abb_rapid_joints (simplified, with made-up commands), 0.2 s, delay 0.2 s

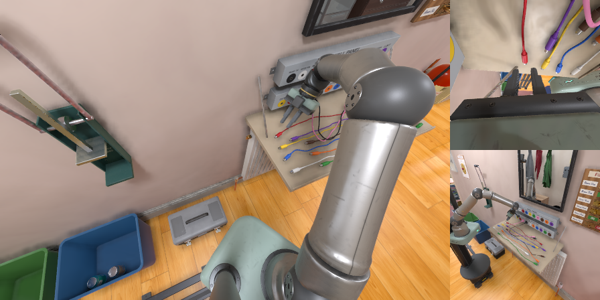R joints -23 41 -2 78 18 85 -150, 499 256 951, -48 12 -87, -25 -97 0, 21. Torso joints 480. Camera -12 190 1476, 42 31 -85, 59 -81 0
MoveAbsJ [-22.9,41.4,-1.6,78.4,18.1,85.4,-149.5], v10, fine, tool0;
g_MoveTo 21.4;
Set_torso [480.1];

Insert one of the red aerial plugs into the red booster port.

MoveAbsJ [-23.0,41.5,-1.4,80.0,18.2,83.5,-149.6], v80, fine, tool0;
